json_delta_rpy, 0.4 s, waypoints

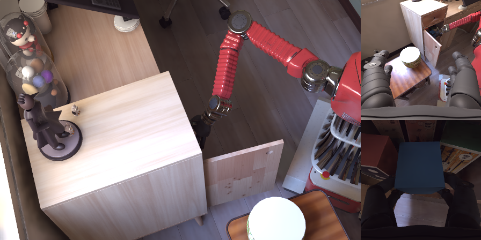R 457 -641 578, 58 -42 -70, -58 -81 0, 63, tips 18 -40 146, 18 39 146, -18 38 146, -18 -40 146. L 442 94 1031, 24 -85 -48, -97 -21 -12, 126, tips 18 74 147, 18 -74 147, -18 -74 147, -18 74 147. Camera 1232 -125 2511, -39 -26 -88, -43 90 -7

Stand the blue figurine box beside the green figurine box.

{"right": {"position": {"x": 24.8, "y": -19.1, "z": -2.0}, "rotation": {"roll": -0.1, "pitch": 0.0, "yaw": 0.0}, "grip": 0.38, "thumb": {"thumb_x": 0.0, "thumb_y": 16.4, "thumb_z": -2.7}, "index": {"index_x": 0.0, "index_y": -24.2, "index_z": -5.0}, "middle": {"middle_x": 0.0, "middle_y": -25.1, "middle_z": -5.9}, "ring": {"ring_x": 0.0, "ring_y": 25.5, "ring_z": -4.6}}, "left": {"position": {"x": -0.7, "y": 0.4, "z": 0.2}, "rotation": {"roll": 0.1, "pitch": 0.0, "yaw": -0.1}}}
